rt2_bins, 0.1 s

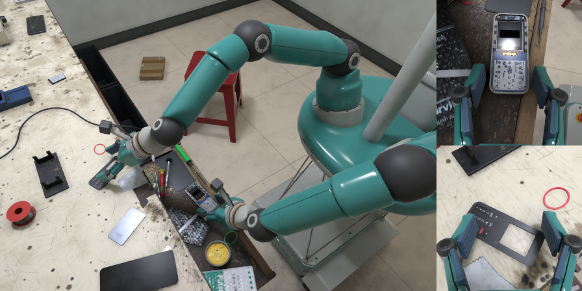R 776 -312 808, 66 -45 -60, -56 -83 0, 76. L 576 -103 700, 13 -73 -67, -98 -18 -1, 57. Camera 770 229 1451, -34 -52 -78, -84 54 1

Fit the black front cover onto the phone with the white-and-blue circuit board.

0 126 128 129 128 128 144 53 128 128 128 128 128 128 105
